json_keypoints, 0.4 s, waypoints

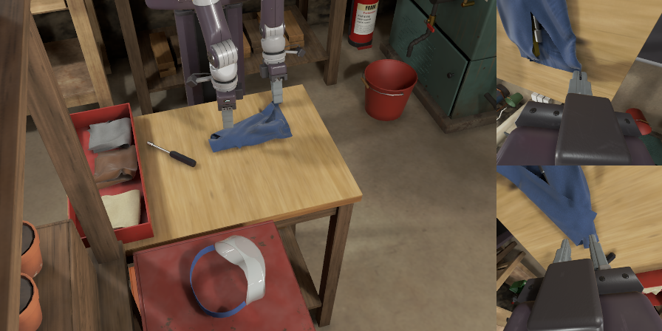R 477 -54 890, -2 0 -100, 99 -12 -2, 37. L 357 128 826, 31 0 -95, -95 0 -31, 2. Base. Camera 1555 -219 1874, -66 14 -74, 23 97 -3
{"right": {"points": [479.1, -53.8, 1009.6, 448.6, -50.1, 890.2, 505.1, -57.1, 889.1]}, "left": {"points": [319.9, 127.7, 939.8, 346.2, 128.0, 822.2, 367.2, 127.9, 829.0]}, "base": [0.0, 0.0, 0.000]}

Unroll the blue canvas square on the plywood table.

{"right": {"points": [489.8, -47.3, 1003.1, 459.4, -32.0, 884.6, 508.6, -60.8, 882.0]}, "left": {"points": [319.9, 127.5, 939.9, 345.8, 127.8, 822.2, 367.8, 127.8, 829.3]}}
